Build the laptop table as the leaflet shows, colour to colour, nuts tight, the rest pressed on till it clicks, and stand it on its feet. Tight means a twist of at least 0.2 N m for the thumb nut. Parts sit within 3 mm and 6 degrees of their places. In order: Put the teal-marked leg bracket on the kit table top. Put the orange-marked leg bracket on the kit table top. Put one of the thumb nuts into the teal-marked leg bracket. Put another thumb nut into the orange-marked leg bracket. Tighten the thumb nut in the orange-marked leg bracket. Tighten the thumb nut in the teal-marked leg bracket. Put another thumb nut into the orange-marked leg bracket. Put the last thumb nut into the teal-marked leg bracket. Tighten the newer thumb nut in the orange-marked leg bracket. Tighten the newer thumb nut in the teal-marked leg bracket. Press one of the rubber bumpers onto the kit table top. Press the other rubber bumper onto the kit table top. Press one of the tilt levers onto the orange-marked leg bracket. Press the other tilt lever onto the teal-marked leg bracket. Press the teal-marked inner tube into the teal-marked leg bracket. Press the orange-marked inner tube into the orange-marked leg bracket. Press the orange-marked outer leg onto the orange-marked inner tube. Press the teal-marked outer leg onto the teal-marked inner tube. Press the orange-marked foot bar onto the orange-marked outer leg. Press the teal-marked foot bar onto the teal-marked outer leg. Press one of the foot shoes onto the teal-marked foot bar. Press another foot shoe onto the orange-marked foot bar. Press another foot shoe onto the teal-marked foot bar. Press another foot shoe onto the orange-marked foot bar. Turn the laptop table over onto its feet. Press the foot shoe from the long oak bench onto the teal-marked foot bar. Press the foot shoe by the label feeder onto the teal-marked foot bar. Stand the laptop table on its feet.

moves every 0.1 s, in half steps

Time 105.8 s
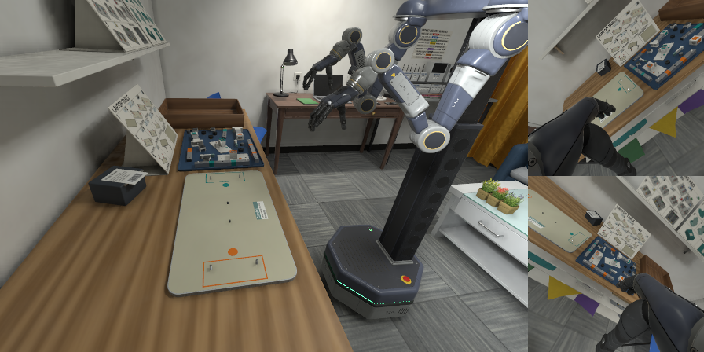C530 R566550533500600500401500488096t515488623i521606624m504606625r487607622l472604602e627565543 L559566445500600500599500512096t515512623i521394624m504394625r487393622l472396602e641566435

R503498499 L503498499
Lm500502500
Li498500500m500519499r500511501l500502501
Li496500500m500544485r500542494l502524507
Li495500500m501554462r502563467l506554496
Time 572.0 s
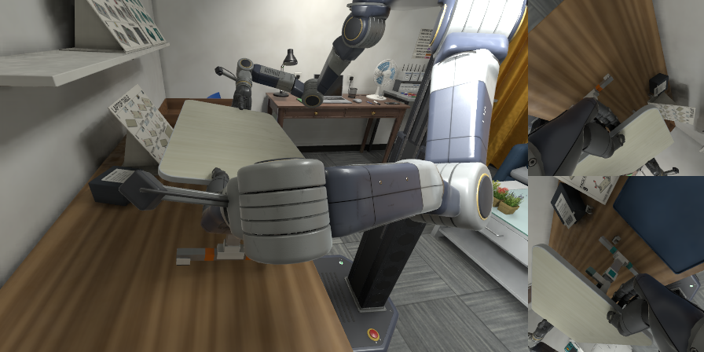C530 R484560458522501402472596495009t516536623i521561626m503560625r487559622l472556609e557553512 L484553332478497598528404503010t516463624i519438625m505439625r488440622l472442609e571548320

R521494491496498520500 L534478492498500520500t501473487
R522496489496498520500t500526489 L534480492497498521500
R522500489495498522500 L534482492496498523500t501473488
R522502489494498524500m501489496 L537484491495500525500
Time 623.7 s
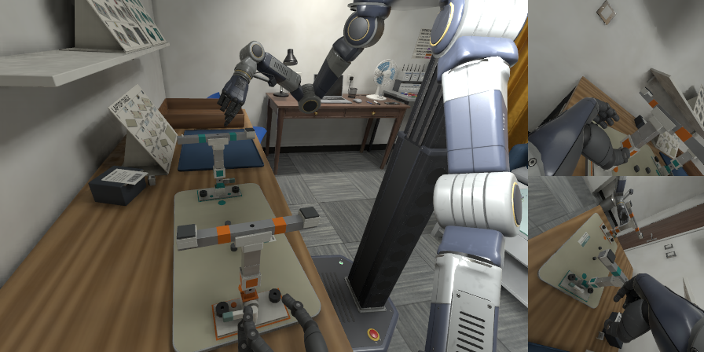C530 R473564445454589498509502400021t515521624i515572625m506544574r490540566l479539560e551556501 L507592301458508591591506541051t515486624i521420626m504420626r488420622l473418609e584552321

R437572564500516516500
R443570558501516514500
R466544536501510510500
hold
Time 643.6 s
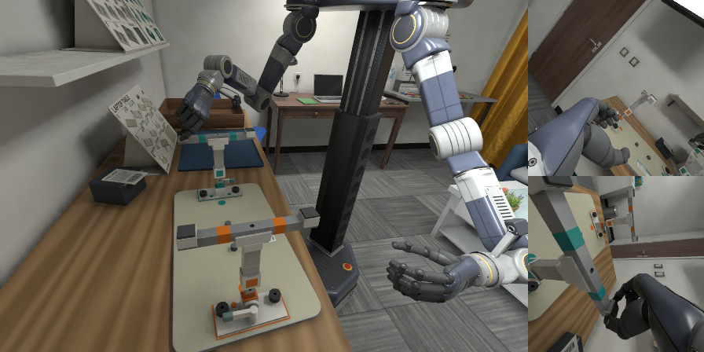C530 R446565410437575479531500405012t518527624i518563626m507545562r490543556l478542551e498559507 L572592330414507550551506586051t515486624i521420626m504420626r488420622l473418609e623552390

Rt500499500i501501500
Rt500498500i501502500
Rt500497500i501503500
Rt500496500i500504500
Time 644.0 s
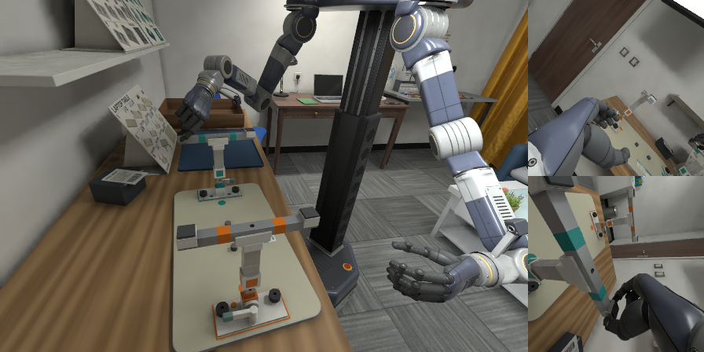C530 R446565410437575479531500405015t518525625i518565626m507545562r490543556l478542551e498559507 L572592330414507550551506586051t515486624i521420626m504420626r488420622l473418609e623552390

Rt499496500i499506500m500499505r500498504l501498502
Rt498498500i498505500m500498507r500499504l501497503
Rt498500500i498503500m500499508r500498507l500498506
Rt498501500m499500506r500500504
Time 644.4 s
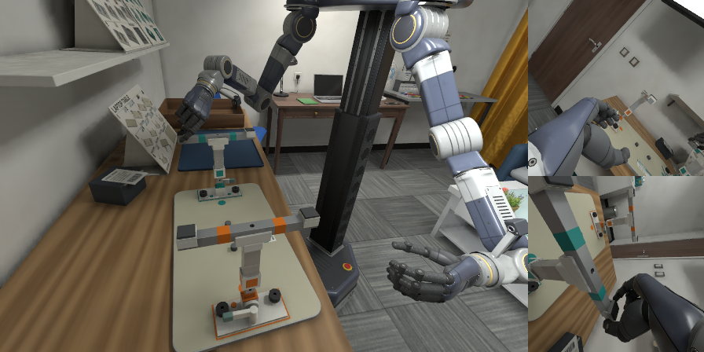C530 R446565410437575479531500405021t517521625i516572626m507543569r490541561l479539555e498559507 L572592330414507550551506586051t515486624i521420626m504420626r488420622l473418609e623552390

Ri499500500m499500504r500500503l500500503
R501492503m500500503r500500502l501500502
R501486503r500500502
R500482504l500500502
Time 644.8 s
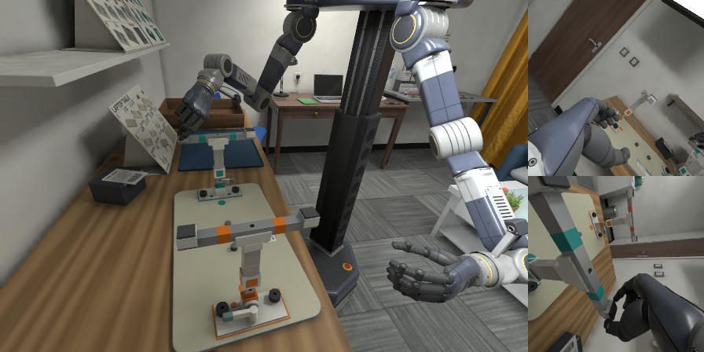C530 R446564410437575479531500405021t515522625i516572626m506543574r490541564l479539559e497559506 L572592330414507550551506586051t515486624i521420626m504420626r488420622l473418609e623552390

R500480504r500499501l500500501
R499482502r500499501
R499486502501500498500t500505500i500494500
R498490503503500486500i500493500
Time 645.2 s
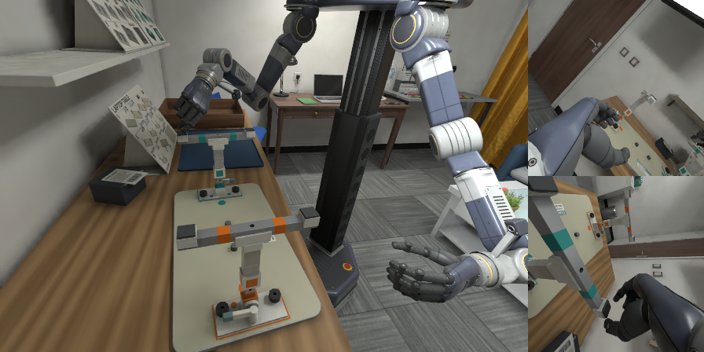C530 R446560410437575479531500405019t515523625i516571626m507543574r490540566l479539560e495558505 L572592330414507550551506586051t515486624i521420626m504420626r488420622l473418609e623552390

R498494503508500473500t500505500i500493500
R496494503511500467500t500505500i500493500
R496494503512500466500t499505500i500493500
R496494503510500465500t499505500i500492500
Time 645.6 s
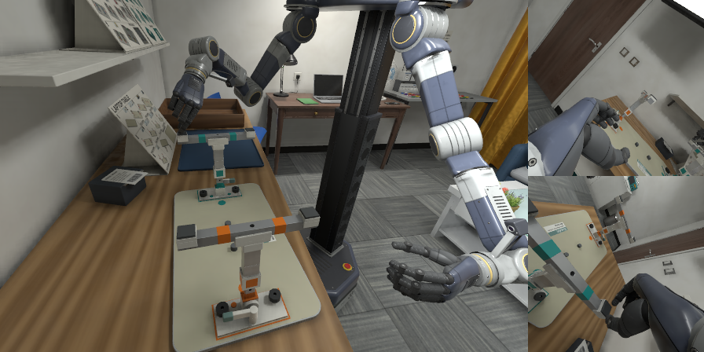C530 R446560410454587485531500405009t516529625i516562626m507543574r490540566l479539560e487551501 L572592330414508550551506586051t515486624i521420626m504420626r488420622l473418609e623552390

R498494503509502468500t500505500i501492500
R501496503506500481500t500505500i501492499
R501498503t500505500i501494499
Rt500505500
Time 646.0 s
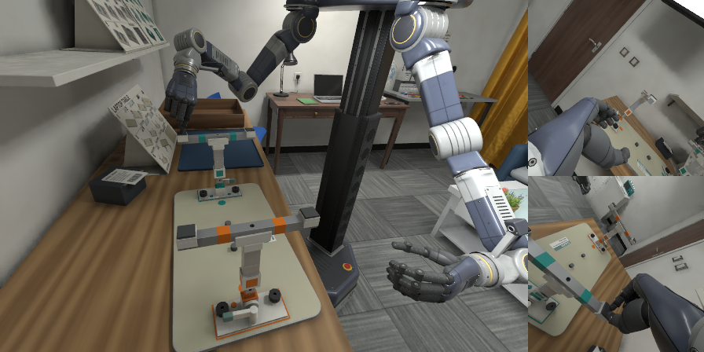C530 R446559410471595490531500405000t515535625i516553626m507543574r490540566l479539560e483547497 L572592330414508550551506586051t515486624i521420626m504420626r488420622l473418609e623552390

Rt500505500
Rt500506500
Rt500504499i500496499
Rt501510496i502489496m500500498r500500499l500500499
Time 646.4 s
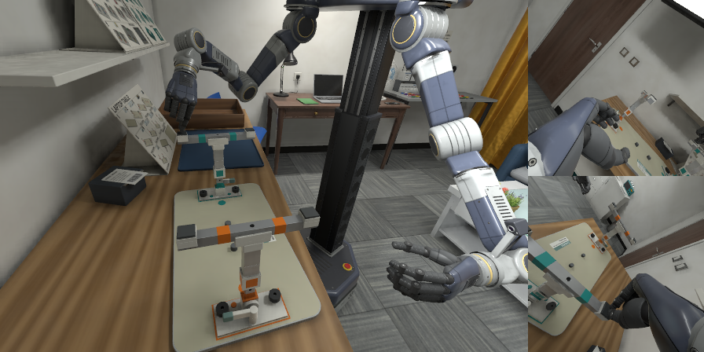C530 R446559410471595490531500405000t515540625i516552626m507543574r490540566l479539560e483547498 L572592330414507550551506586051t515486624i521420626m504420626r488420622l473418609e623552390

Rt502516493i503483493m500500497r500500497l501500497
Rt502522491i504478490m500500497
R500504504m500500497r500500497l501501497
R500510504m500500497r500500497l501501497
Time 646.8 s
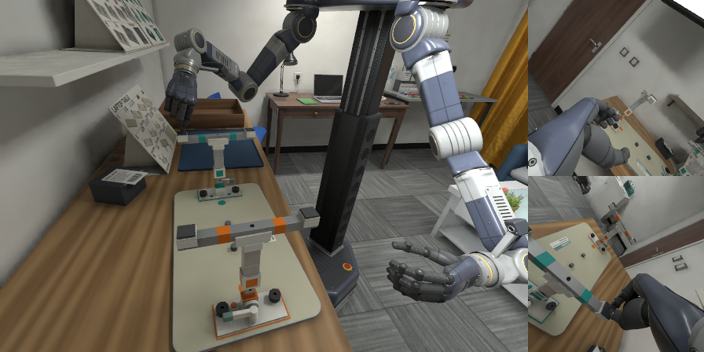C530 R446560410471595490531500405000t514542624i518550625m507544571r490540563l479539556e483547498 L572592330414507550551506586051t515486624i521420626m504420626r488420622l473418609e623552390

R501512503m500500497r500500497
R501512503t504518493i503482492m500500497r500500497l500500498
R500514504t503515495i502485494m500500497r500501497l500500498
R498514503i502486494m500500497l500501498
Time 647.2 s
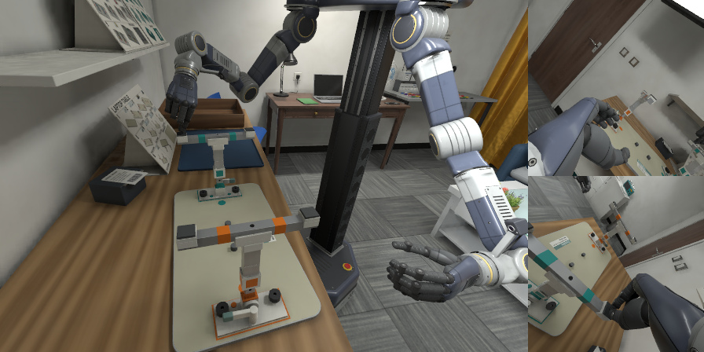C530 R446561410470595489531499405000t514541624i518549625m507544567r490540559l479540553e484548498 L572592330414507550551506586051t515486624i521420626m504420626r488420622l473418609e623552390

R499516502t502510497i501491497m500501498l500501499
R504518505t501502500i496501500m500500502r499501502l500500502
R504510509t503499500i495505501m500500505r500500505l500499504
R499500506m500500506r500499503l500499502
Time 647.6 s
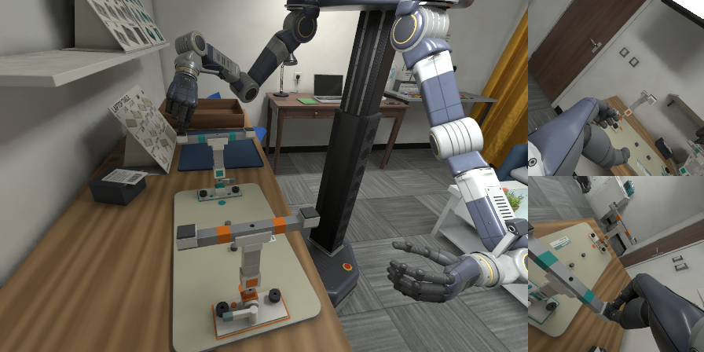C530 R447561410471595490531499405000t511539625i518547624m507544568r490541560l479540555e484548498 L572592330414507550551506586051t515486624i521420626m504420626r488420622l473418609e623552390

R496492503t505502500i499505502m500500504r500499503l500500502
R499486502t504499500i498507502m500500504r500500502l500500503
Rt504498500i498508501r500499503
R503492504m500500502r500500502
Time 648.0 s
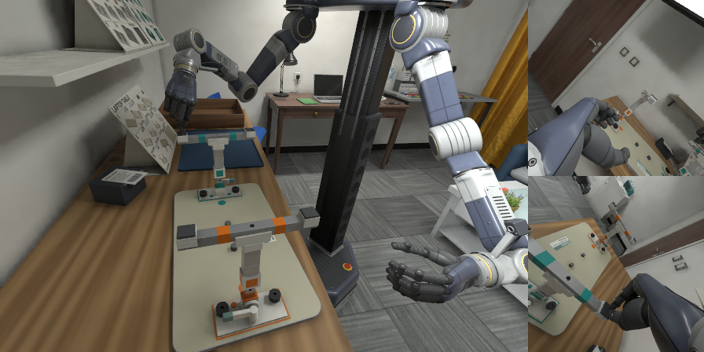C530 R446560410471595490531500405000t514539625i516554626m507544573r490540564l478540558e483547498 L572592330414508550551506586051t515486624i521420626m504420626r488420622l473418609e623552390

Rr500500502l500500501
Rt500499500
Rr500500501l501500501
hold
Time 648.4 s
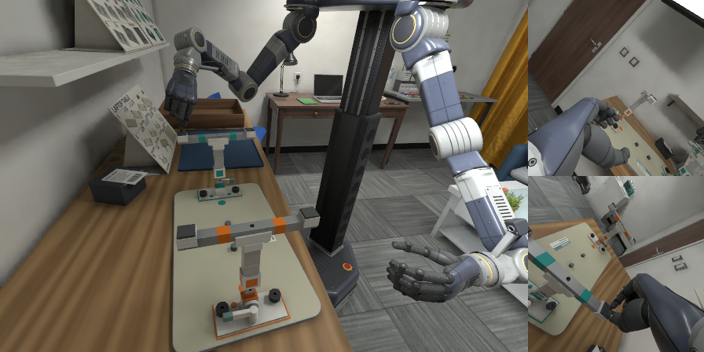C530 R446559410471595490531500405000t515537625i516557626m507544574r490540566l478540559e483547497 L572592330414507550551506586051t515486624i521420626m504420626r488420622l473418609e623552390

hold
Rt500495501i500507501m499500504r500500501
Rt500480503i500523503m499502521r500498511l501498505
Rt500464501i501531502m498523542r498512541l500500525
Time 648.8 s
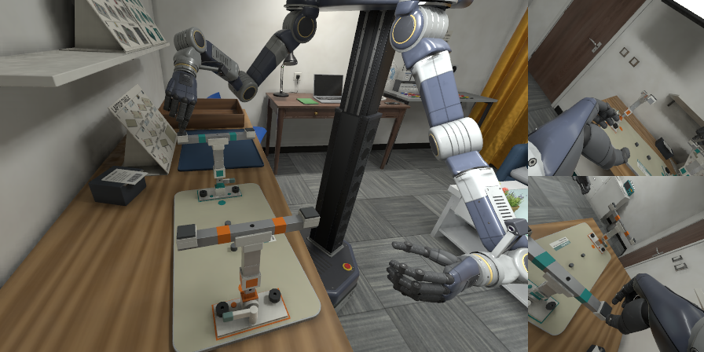C530 R446559410471595490531500405019t515524627i516573629m506544589r490538574l480538563e483547497 L572592330414507550551506586051t515486624i521420626m504420626r488420622l473418609e623552390

Rt500459498i504539497m498555544r497539553l497522545
Rt500470496i505526496m499552527r497565539l492558538
Ri504515496m500534507r500547515l491559517
Rm500516500r501524500l497536498
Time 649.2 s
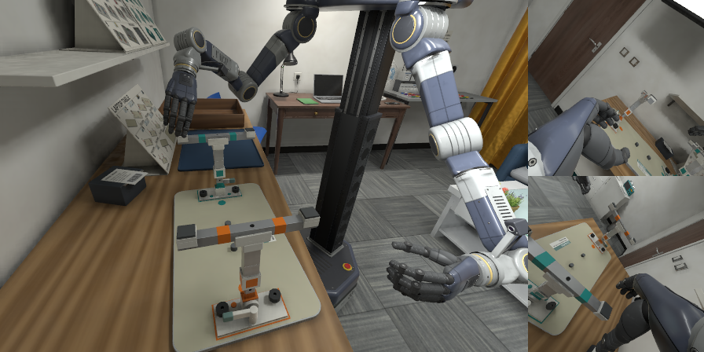C530 R446559410471595490531500405096t515489623i521604625m504600626r488597623l471594607e483547497 L572592330414508550551506586051t515486624i521420626m504420626r488420622l473418609e623552390

Rr500512498l500513495
Rl501508496
hold
R502490505499502497500t500512501i500488501m500493499r500492500l500496502 L487496511500502500500t500499500i500501500m500501500
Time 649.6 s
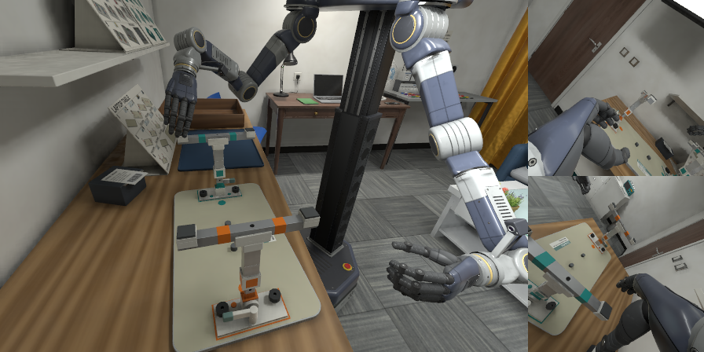C530 R446559410471595490531500405096t515488623i521605624m504605626r487607622l472604602e483547497 L572592330414508550551506586051t515486624i521420626m504420626r488420622l473418609e623552390

R501470507498504492500t500516501i500483501m500489499r500488500l500492504 L458488527502510501500
R498460515495508481500t500514501i500486501m500488500r500489500 L434486541504514500500
R496474528490516465500t500512500i500487500m500487500r500489500l500494503 L424492547506514501500
R493488537486520451500t500512500i500489500m500487500r500489500l500491503 L423500549506516501500
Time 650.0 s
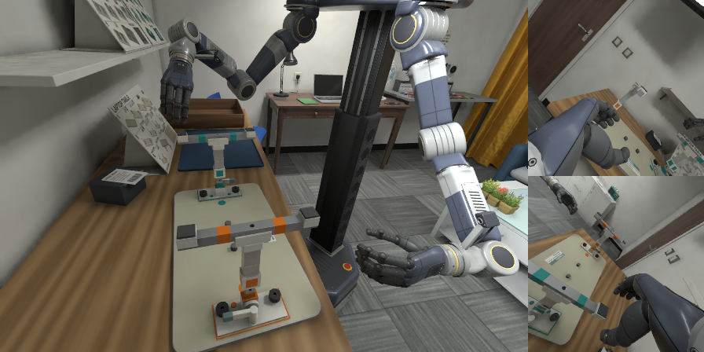C530 R446553414490599486521489403064t515507624i521584625m504589625r488590622l472594607e481545498 L557591339420505559560503580050t515485624i521421626m504421626r488420622l473418609e621557397

R494496540485522448500t500506500i500495500m500488500r500489500l500488502 L421510548504516500500
R496502541485522448500t500504500i500497500m500495500r500495500l500492501 L437512539504512500500e479504500
R497508542484522446500t500498500i500499500m500499500r500495500l500494500 L470506520e494500499
R497510542485522448500t500505500i500496500
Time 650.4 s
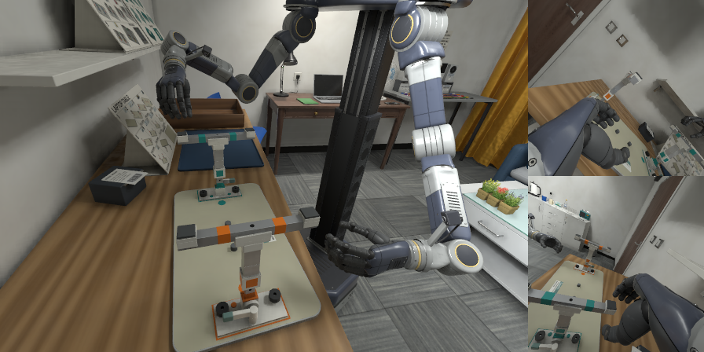C530 R446553421523594475500475403053t515512624i521580625m504581625r488582622l472583609e484549501 L547593345424503565565501576050t515485624i521421626m504421626r488420622l473418609e617558398

R500516541485522448500t500501500i500499500m500498500
R499524543486522447500t500505500i500497500m500498500
R499534543485522448500t501512498i500494499m500495499r500499500
R499542543485522448500t500501500i500501500m500499500
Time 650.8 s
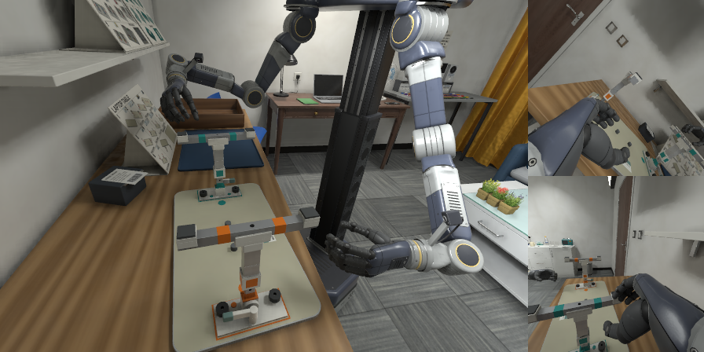C530 R447559431554572456468470410040t515521624i521574625m504578625r488580622l472581609e491555505 L547593345424503565565501576050t515485624i521421626m504421626r488420622l473418609e617558398

R500550541485522448500t500496500
R500558541485522448500
R502568542485522448500t500497500
R504580543485522448500
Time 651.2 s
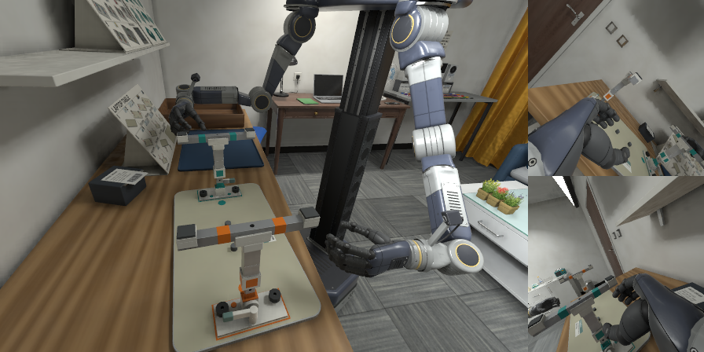C530 R447572439568540439442478421049t515515624i521579625m504579625r488579622l472581609e500561508 L547593345424503565565501576050t515485624i521421626m504421626r488420622l473418609e617558398

R505592541485520448500
R505578532489516457500
R503538515496508479500
hold
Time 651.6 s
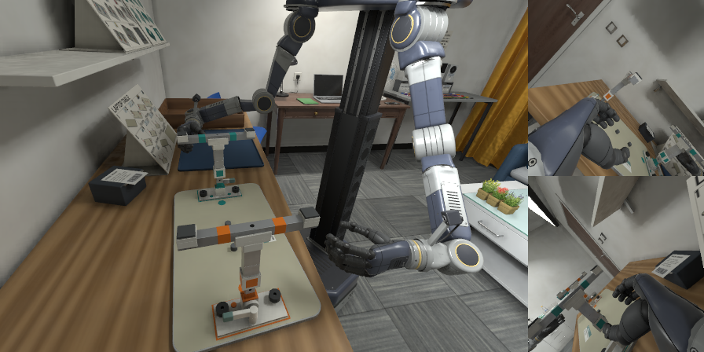C530 R448584444569518430431489429049t515515624i521579625m504579625r488579622l472581609e504562509 L547593345424503565565501576050t515485624i521421626m504421626r488420622l473418609e617558398

hold
hold
hold
B500502498
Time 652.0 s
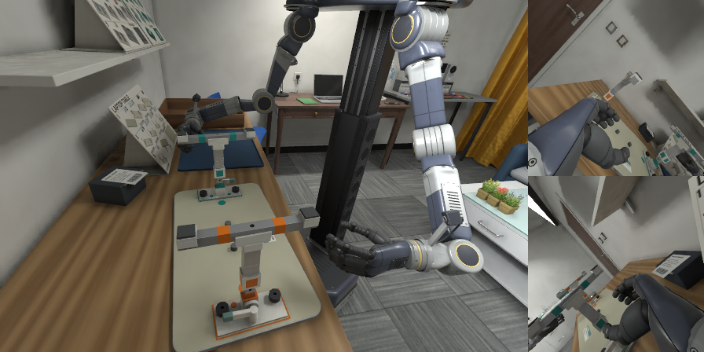C530 R448584444569518430431489428049t515515624i521579625m504579625r488579622l472581609e504562509 L547593345424503565565501576050t515485624i521421626m504421626r488420622l473418609e617558398

B502509493
B505519485
B508529476
B510538468
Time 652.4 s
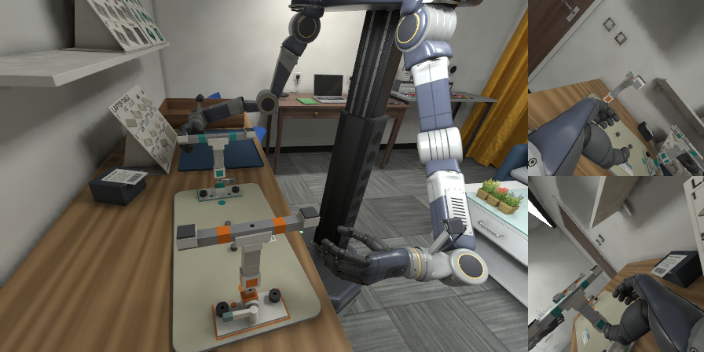C530 R450584443565518427427489432049t515515624i521579625m504579625r488579622l472581609e508562506 L543592339428504569569501572050t515485624i521421626m504421626r488420622l473418609e617558389

B512546462
B514553457
B516557454
B517559451
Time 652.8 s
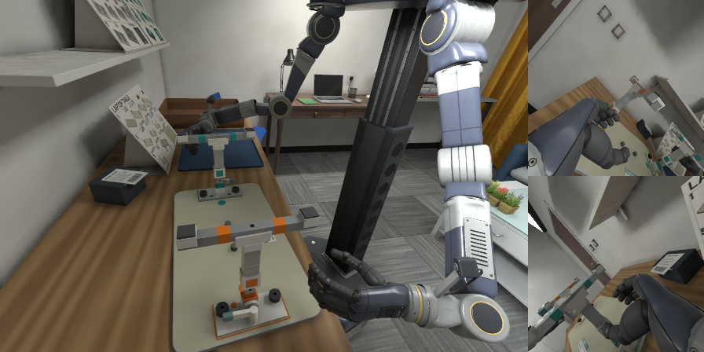C530 R456584438555518418419489443049t515515624i521579625m504579625r488579622l472581609e521562493 L533593322438503579579501562050t515485624i521421626m504421626r488420622l473418609e613558363

B517559451
B516558452
B515555454
B514551457
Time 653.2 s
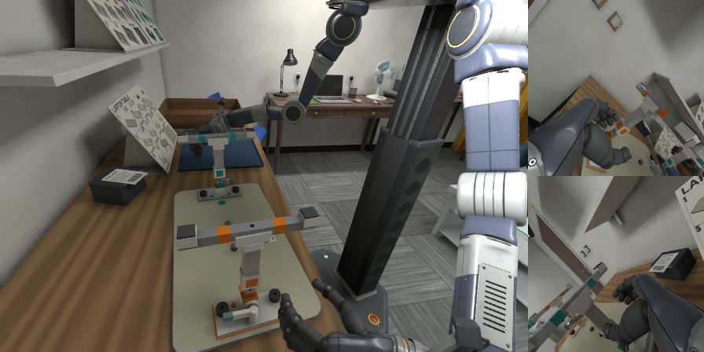C530 R460584433542519411411489456049t515515624i521579625m504579625r488579622l472581609e533562478 L520593306451503587587501549050t515485624i521421626m504421626r488420622l473418609e605558335

B512544463
B510536470
B507528477
R501500507 B505518485
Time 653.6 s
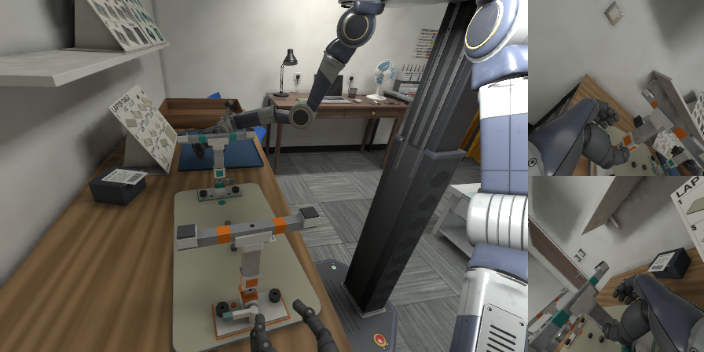C530 R463584429534519408408489464049t515515624i521579625m504579625r488579622l472581609e540562467 L511593298458503591591501542050t515485624i521421626m504421626r488420622l473418609e598558318

B502507494
hold
hold
hold
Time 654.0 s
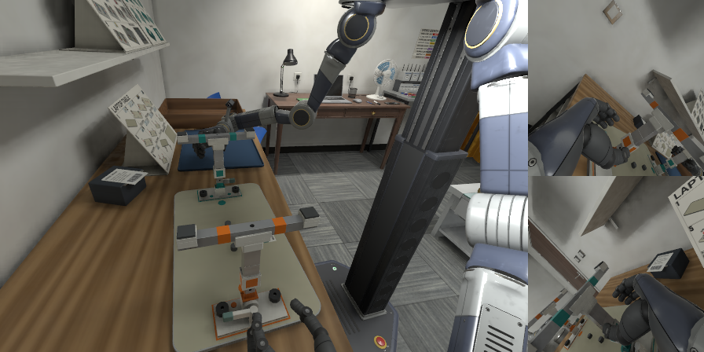C530 R463584431534518408407489464049t515515624i521579625m504579625r488579622l472581609e541562466 L511592299459504591591501541050t515485624i521421626m504421626r488420622l473418609e597558316

hold
hold
hold
hold
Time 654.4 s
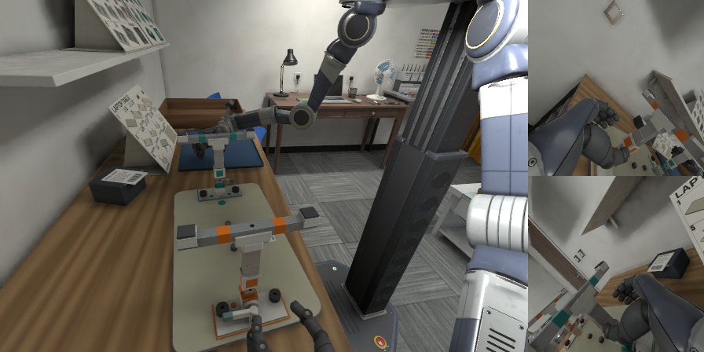C530 R463584430534519408407489464049t515515624i521579625m504579625r488579622l472581609e541562465 L511593298459503591591501541050t515485624i521421626m504421626r488420622l473418609e597558316

hold
R510546510485508485500 L479516534503508499500
R519588515474516472500 L457532561504514500500
R521572496480514478500 L462524561503510499500
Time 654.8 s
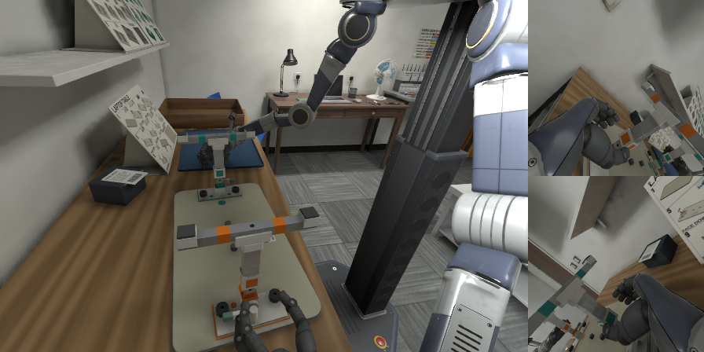C530 R465595431528503404404497472049t515515624i521579625m504579625r488579622l472581609e540562466 L505597307465501594594500535050t515485624i521421626m504421626r488420622l473418609e591558316

R516534475491508488500 L478508547
R513512477 L494500527
hold
hold
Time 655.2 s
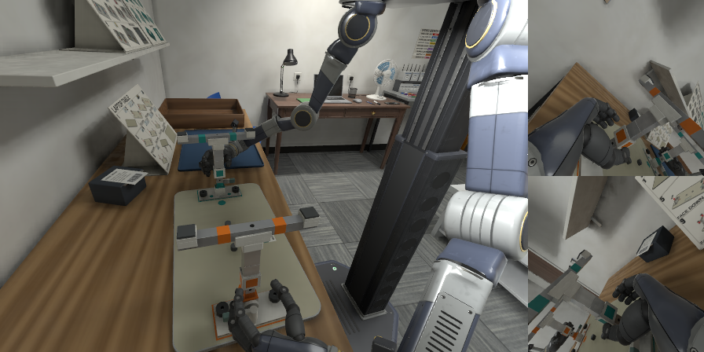C530 R467598427526500403403500474049t515515624i521579625m504579625r488579622l472581609e542563464 L503597311465502594594500535050t515485624i521421626m504421626r488420622l473418609e591560319

R502498501
hold
hold
L502498501
hold
